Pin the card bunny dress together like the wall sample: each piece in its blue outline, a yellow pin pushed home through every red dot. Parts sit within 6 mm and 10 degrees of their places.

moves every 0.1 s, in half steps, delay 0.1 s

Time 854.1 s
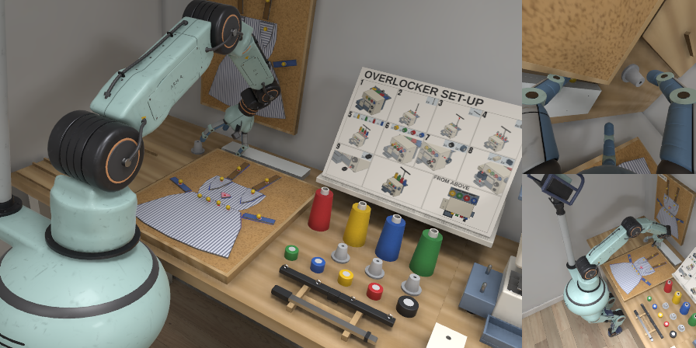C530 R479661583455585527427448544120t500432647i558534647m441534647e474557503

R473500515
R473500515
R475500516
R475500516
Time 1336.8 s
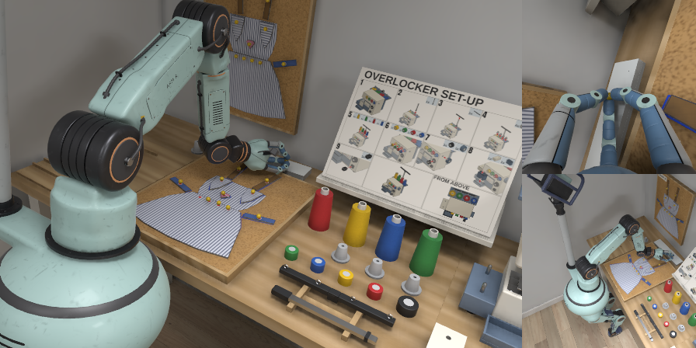C530 R529663561581534548471594483006t500490646i510506646m491505646e469558506

R500502500
hold
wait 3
R500502500499500502500
hold
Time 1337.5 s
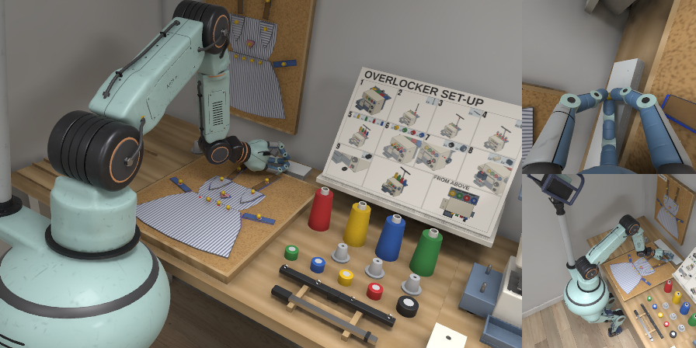C530 R529663561581534548470594483006t500490646i510506646m491505646e469559506

R498502499499500502500
R496502499498500503500
R497502500496500505500
R500502500495500506500
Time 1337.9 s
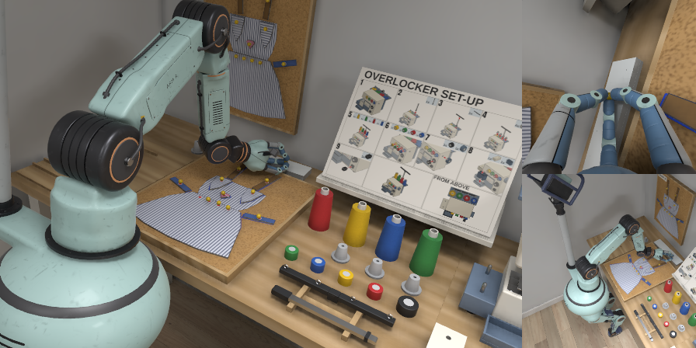C530 R528664561580537548469593481006t500490646i510506646m491505646e469558506

R500502500497500508500
R498500499498500506500
hold
R500500500499500502500
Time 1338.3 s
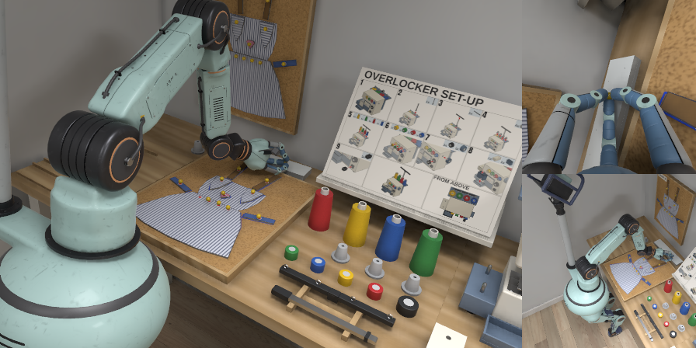C530 R528664560578541547465591479005t500490646i510506646m491505646e469556505

hold
hold
hold
Rt500503499i496498498m504498498
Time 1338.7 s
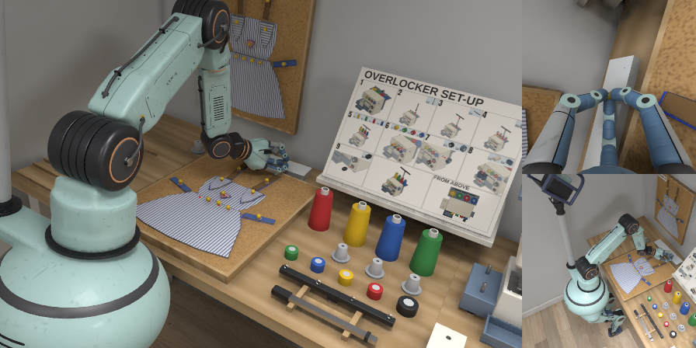C530 R528664561578542546464591479005t500490646i510506646m491505646e469556505

R500498500t500499500i499500500m501500500
Rt500498500i502501500m498501500
R498498499t500496500i504502500m496502500
R492492494t500494500i505503500m494503500
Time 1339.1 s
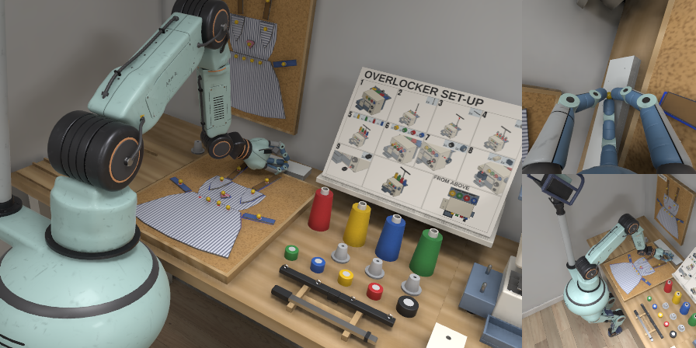C530 R528664560578542546464591479009t500487646i511506646m489506646e469555505

R486484492m495503500
R482470491
R483456489t500499500i500501500m500501500
R485446491504504505500t500501500i499500500
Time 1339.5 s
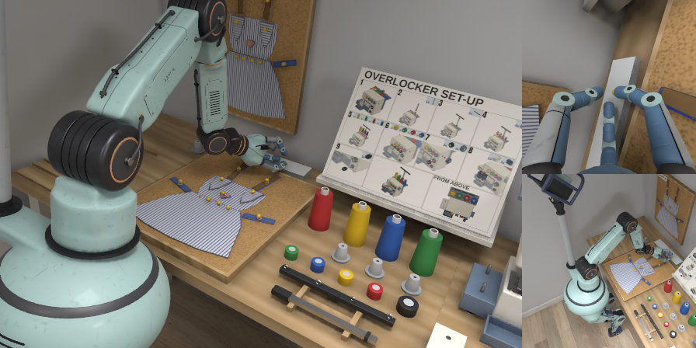C530 R524658558578542547464591479019t500482647i515509647m485509646e466549502

R488448493509508512500t500501500
R495468496513512520500
R502490501516514525500
R505500504518516526500
